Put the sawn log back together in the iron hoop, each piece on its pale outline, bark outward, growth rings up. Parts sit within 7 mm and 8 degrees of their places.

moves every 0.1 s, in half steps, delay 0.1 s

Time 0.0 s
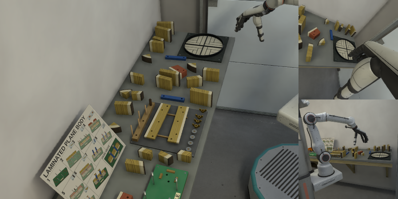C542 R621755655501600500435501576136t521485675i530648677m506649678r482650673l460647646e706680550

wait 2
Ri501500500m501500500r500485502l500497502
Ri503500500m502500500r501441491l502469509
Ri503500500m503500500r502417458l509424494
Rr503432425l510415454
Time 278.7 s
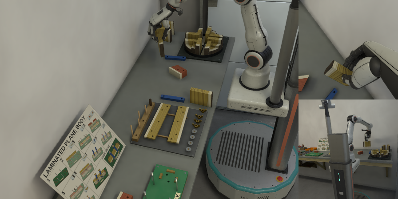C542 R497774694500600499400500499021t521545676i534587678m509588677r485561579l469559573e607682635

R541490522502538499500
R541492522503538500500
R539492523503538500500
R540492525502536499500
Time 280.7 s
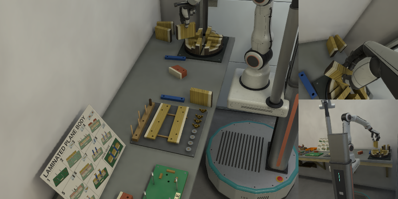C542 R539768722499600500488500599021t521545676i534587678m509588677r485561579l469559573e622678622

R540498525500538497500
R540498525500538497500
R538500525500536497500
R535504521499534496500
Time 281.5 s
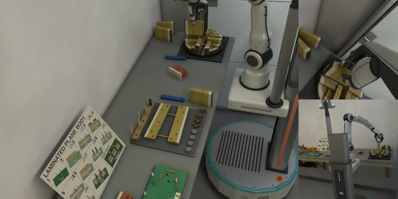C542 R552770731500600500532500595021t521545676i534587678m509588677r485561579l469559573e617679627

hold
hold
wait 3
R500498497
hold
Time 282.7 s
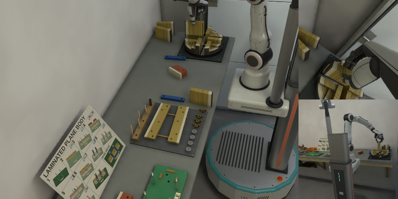C542 R552771731501600501533499594021t521545676i534587678m509588677r485561579l469559573e617679628

R502516496
R502526499
R500534500
R500544497
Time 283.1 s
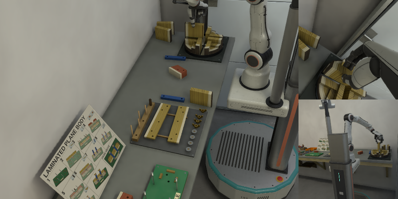C542 R551777731500600502534498594021t521545676i534587678m509588677r485561579l469559573e615680629

R501550494
R501554494
R498548494
R493530497
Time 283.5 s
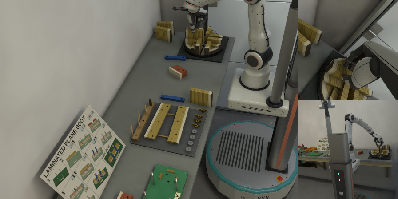C542 R551787730501600502534498594021t521545676i534587678m509588677r485561579l469559573e613680631

R491514501
R491506501
R493506500
R497508500
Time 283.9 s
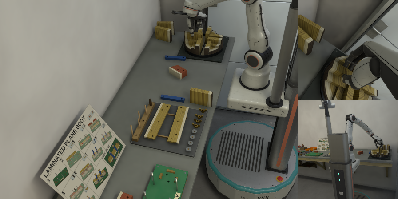C542 R550792730500600502534498594021t521545676i534587678m509588677r485561579l469559573e610681633

R502508499
R504508499
R506506501
R506502501t503516495i498492497
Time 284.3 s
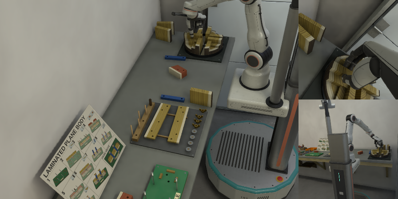C542 R550794730501600502534498594021t521545676i534587678m509588677r485561579l469559573e609681634

hold
hold
hold
R502498499t501508498i500496499m500496499
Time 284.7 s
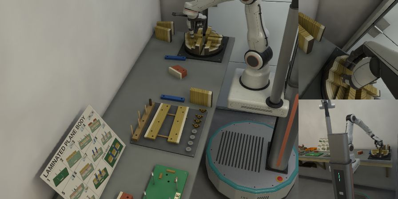C542 R550795731500600502534498594021t521546676i533588677m509588677r485561579l469559573e609681634

Rt499500500i500499500m500499500
Rt500499500i500501500m500501500
Rt500499500i500502500m500502500
Rt500499500i500502500m500503500
Rt500498500i500503500m500503500
Rt500496500i500503500m500503500
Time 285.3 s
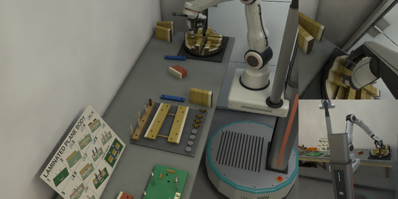C542 R550795731500600502534498594026t521543676i533590678m509591677r485561579l469559573e610681634

Ri500503500r500499502l500499502
Ri500502500m500502500r500496505l501497504
Rt500498500i500502500r501495506l502496505
Rm500502500r500498508l501498508
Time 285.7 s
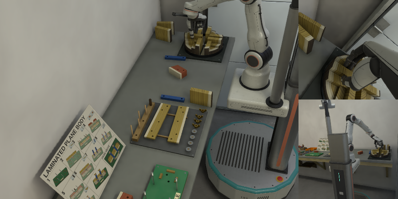C542 R550795731500600502534498594033t521539676i533594678m509594677r486558583l469557576e610681634

Rr500500506
R502496499r500500503
Rr500500503l501500503
R500488500r500500503
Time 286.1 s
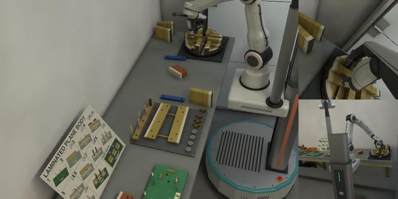C542 R550794731500600502534498594035t521538676i533595678m509595677r486557590l469556583e610681634

R500476500r500500503
R485464511501504502500
R460460527502506503500
R436466544501508504500
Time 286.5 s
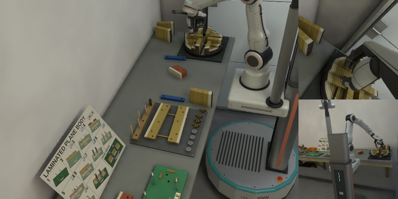C542 R549790731500600502535498594035t521538676i533595678m509595677r486557593l470555585e610681633

R423478554499510506500
R417488560502512506500
R415494559503512508500
R413496561503512508500
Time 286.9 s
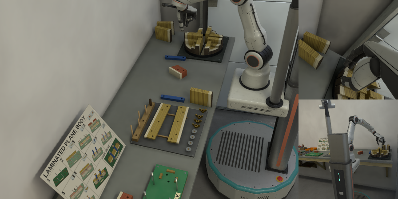C542 R530785744496600503543499590035t521538676i533595678m509595677r486557593l470555585e595689646

R415500559503510508500
R418502557504510509500
R426506551504510509500
R442510542505508506500
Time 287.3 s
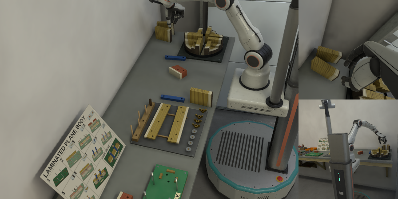C542 R511785757492600505551500586035t521538676i533595678m509595677r486557593l470555585e580703658

R461514528504504505500
R481510514504502505500
hold
hold
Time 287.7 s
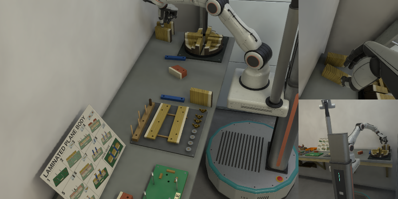C542 R503788762489599506554500584035t521538676i533595678m509595677r486557593l470555585e575709661

hold
R502498499
R502504499
R502514499
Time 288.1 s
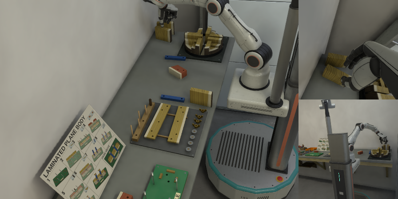C542 R503788762489599507554500584035t521538676i533595678m509595677r486557593l470555585e575708661

R503528498
R502536499
R502534499
R502528499
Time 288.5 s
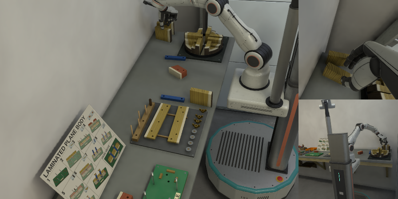C542 R503794762489599507554500584035t521538676i533595678m509595677r486557593l470555585e575709661

R503516498
hold
hold
R502498499
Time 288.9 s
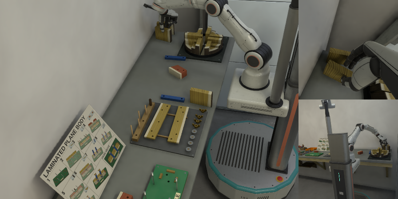C542 R504798762489599507554500584035t521538676i533595678m509595677r486557593l470555585e574710662

hold
Rt501504500i500495500m500495500
Rt501510500i500490500m500490500
Rt500510500i500489500m500489500
Rt500501500i500495500m500496500
Rt500503499i500499499m499500499
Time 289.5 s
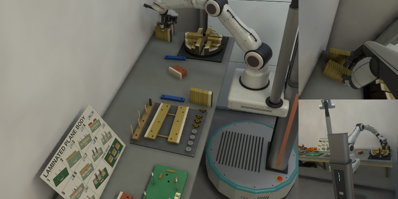C542 R504798762489599507554500584022t521543677i534587679m510587678r486557593l470555585e574710662

Rt501511497i499497498m499497498r500501497l500501497
Rt502519495i499493498m499493497r500500496l501500496
Rt502519494i498491497m500492497r500500496l501501496
R500488497t502519494i498490497m500491496r500500496l501501496
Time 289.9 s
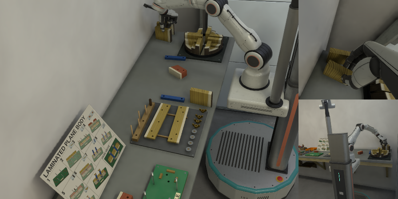C542 R504798762489599507554500584021t521545676i534587678m509588677r486557591l470556582e574710662

R500470497i498489497m500490497r500500496
R507444493500504500500r500501496l501501497
R518418484500512500500r500501496l500501497
R529410472500520500500
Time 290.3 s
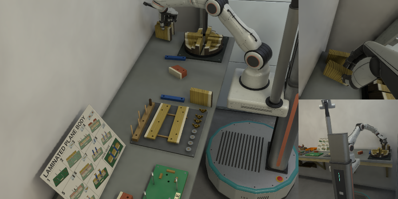C542 R504791761489599507556500583020t522545676i533587678m509587678r486558585l470557577e576707660

R539418459500530500500m499491496r499501496l500501497
R544436451500536500500
R542452449499538498500r499501497l500501497
R539464452499540498500r500502498
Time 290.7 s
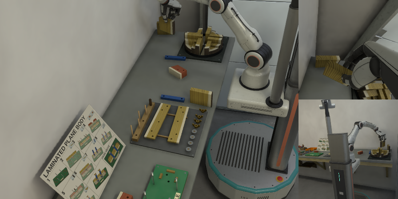C542 R513775753490599510573500568020t521545676i533587678m509587678r486558581l469559574e579702655

R536472454499540498500
R536476454499538498500
R538478453499540498500
R539480452498540497500
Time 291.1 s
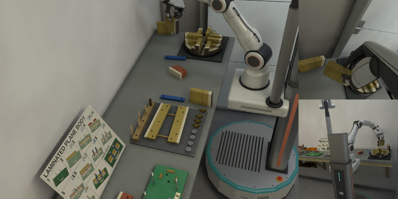C542 R521769743493599513590500544020t521545676i533587678m509587678r486560579l469559572e580700653

R542482452496538498500
R550482449497540500500
R557480446499540498500
R565482443499540498500
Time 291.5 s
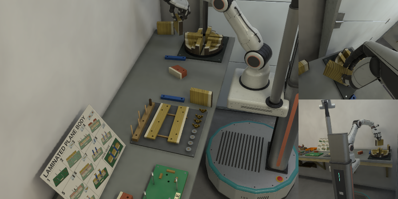C542 R530765733497599514599501516020t521545676i533587678m509587678r486560579l469559572e584696651

R571486441499540498500
R581488438498540497500
R590492437496538498500
R594500439496534498500
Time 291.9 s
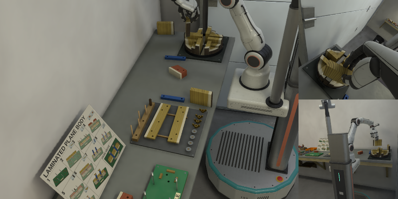C542 R544763723501599515600501491020t521545676i533587678m509587678r486560579l469559572e591691647

R589508443498530497500
R572518456498524497500
R546524472498514497500
R524520485498506497500
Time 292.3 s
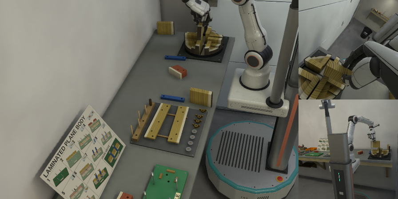C542 R563765711504599514595501469020t521545676i533587678m509587678r486560579l469559572e603684639

R509508496499504498500
hold
R502498499
hold
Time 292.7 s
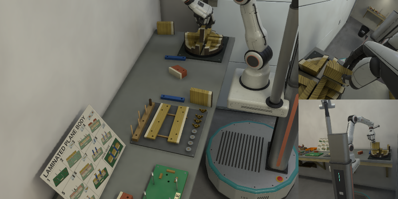C542 R565767710505599513594500467020t521545676i533587678m509587678r486560579l469559572e603684639

R503502498
R504508499502498496500
R504514499503496498500
R502516499
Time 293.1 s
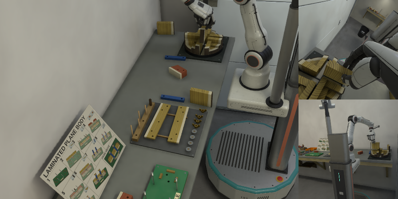C542 R565769710506599514595499468020t521545676i533587678m509587678r486560579l469559572e603684639

R499522498502500499500t501519495r499501500
R497532500
R500540500500500500500
R502546499
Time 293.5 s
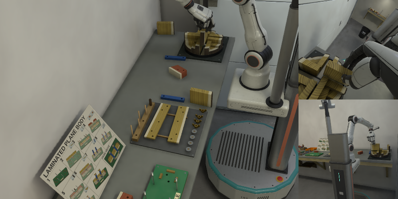C542 R565775710507599515595498468020t521545676i533586678m509587678r485560580l469559572e601685640

R503550498
R505556496
R506550495
R505536494
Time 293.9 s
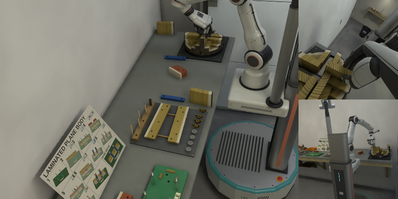C542 R565788710507599514595498468020t521545676i533586678m509587678r485561580l469559572e599686643

R505520489
R502510486
R502504489
R501506494
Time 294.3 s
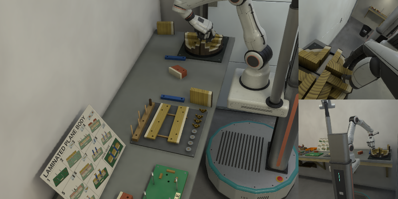C542 R566792708506599515595498468020t521545676i533586678m509587678r485561580l469559572e599686642

R502508499
R500508503
R501504504
hold
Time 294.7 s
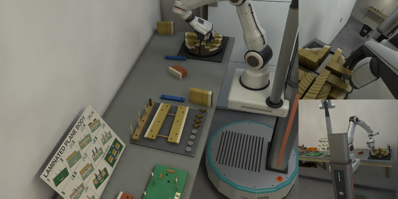C542 R566794708506599514595499468020t521545676i533586678m509587678r485561580l469559572e598687643

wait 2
R502500499t501510497i499495498m500496498
Rt499500500i500499500m500499500
Rt500499500i500501500m500501500
Rt500498500i500501500m500501500
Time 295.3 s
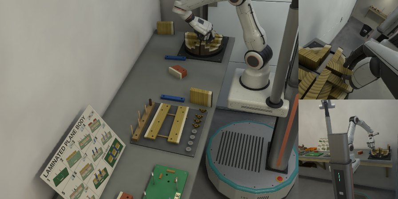C542 R566794708506599514595499468022t521544676i533587679m509588678r485561580l469559572e598687643

R500500500t500498500i500502500m500502500
Rt500497500i500503500m500502500
Rt500493500i500507499m500506499r500500504l501498504
Rt501492500r500498505l500498505
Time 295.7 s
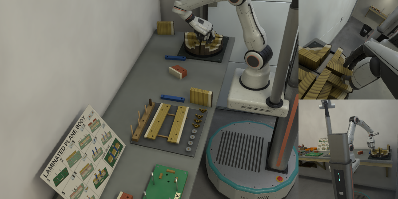C542 R565794708506599514595499468027t521542676i533590678m509591678r485561580l469559572e598687643

Rt501493500m500504500r500497510l501498508
Rl501499506
Rr500501505l500500504
R502498499t500499501r500500503l500500502
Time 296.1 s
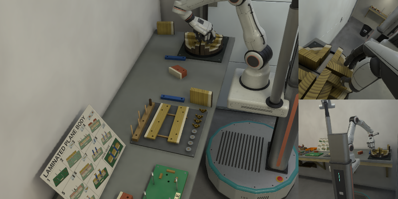C542 R565794708506599514595499468039t521535676i533596677m509595678r486558590l469556581e598687643

Rr500500503l501500502
R502496499t500500501
R502490499t500501500r500499502l501500502
R502476499t500503500l500499501
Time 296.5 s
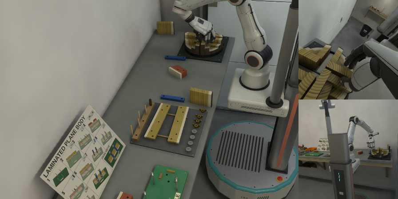C542 R566794708506599514595499468040t521534677i533596677m509596678r486558593l470556583e598687643

R499466481500494500500
R494460450498482501500
R489464424498472501500
R487476408496468501500
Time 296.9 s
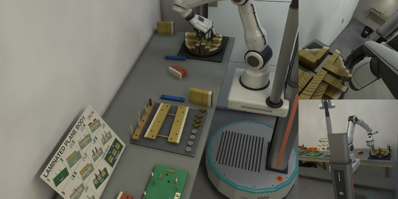C542 R564787701504599514597499477037t522537677i533596677m509596678r486557594l469555584e604683634

R486488402494466499500
R486494402494464499500
R486496402494464499500
R486498399494466499500
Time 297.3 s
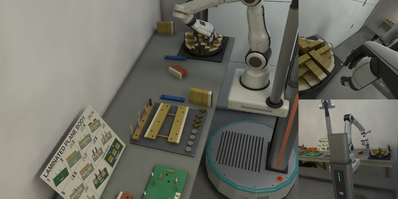C542 R561784680501599513600499504037t522537677i533596677m509596678r486557594l469555584e614679624

R484498400493466500500
R486498402493464500500
R486498402494464499500
R484500400494464499500
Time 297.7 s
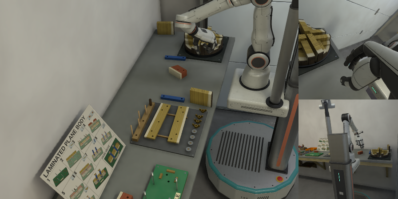C542 R558784659498599510595499530037t522537677i533596677m509596678r486557594l469555584e622678619

R484500403492466499500
R484498403492466499500
R483498401493464497500
R483500401493464497500
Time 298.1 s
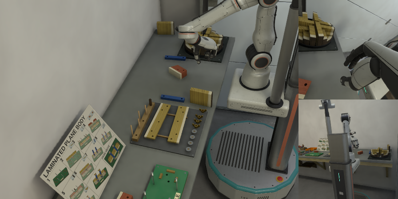C542 R555784637498600507584498554037t522537677i533596677m509596678r486557594l469555584e625678618

R483500401493464497500
R484500403493464497500
R484500400493464497500
R482502400493464497500
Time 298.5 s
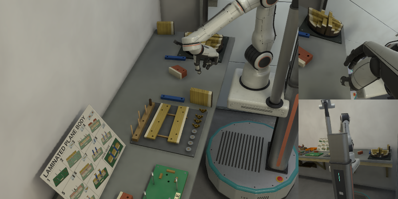C542 R552784616499600504566498575037t522537677i533596677m509596678r486557594l469555584e623678616

R482504404493466497500
R484508413493468497500
R488510432494474499500
R492514454497484500500
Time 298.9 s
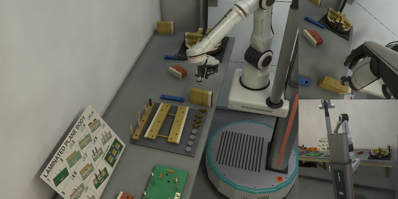C542 R548785595501600502545498589037t522537677i533596677m509596678r486557594l469555584e617679612

R495512476497492500500
R497506492
hold
hold
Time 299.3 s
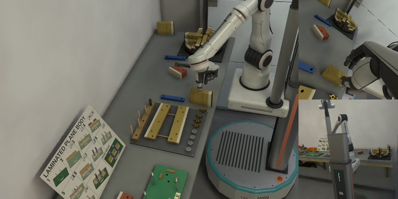C542 R548787591501600501540498592037t522537677i533596677m509596678r486557594l469555584e616679610

hold
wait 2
R501500504
hold
hold
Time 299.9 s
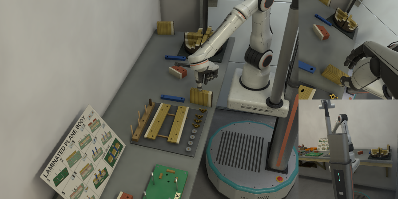C542 R548787591501600501540499591037t522537677i533596677m509596678r486557594l469555584e616679611

R501498502
hold
R501504502
R501516502
R501528502
R501536504
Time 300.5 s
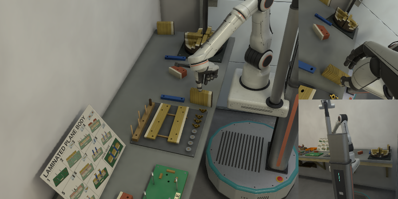C542 R548789591501600501540499591037t522537677i533596677m509596678r486557594l469555584e615679610

R502536503
R501530502
R501518502
hold
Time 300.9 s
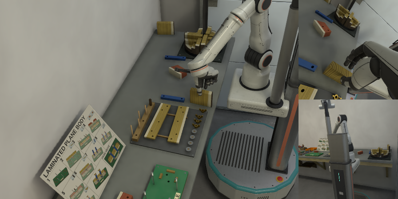C542 R548797591501600501540499591037t522537677i533596677m509596678r486557594l469555584e612680608

hold
hold
hold
Rt500507499i500496500m500495500
Rt500512499i500491500m500489500
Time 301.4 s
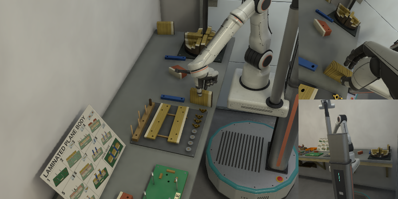C542 R548797591501600501540499591036t522537677i533595677m509595678r486557594l469555584e612680608

Rt500512500i500490501m500488500
Rt500498500i500491500m500495500
Rt500505498i500501499m500498498r500500498l501500499
Rt501514495i499499498m499496497r500500496l501501497
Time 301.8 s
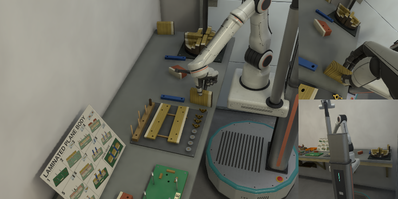C542 R548797591501600501540499591022t521543678i534587679m509587679r486557594l469555584e612680608

Rt502522493i499497497m499494496r500500496l501501496
Rt502518494i499494498m499492496r500500496l501501496
R501488502t501517495i499492498m500490496r500500496l501501497
R501472502i499491498r500501496l501501497
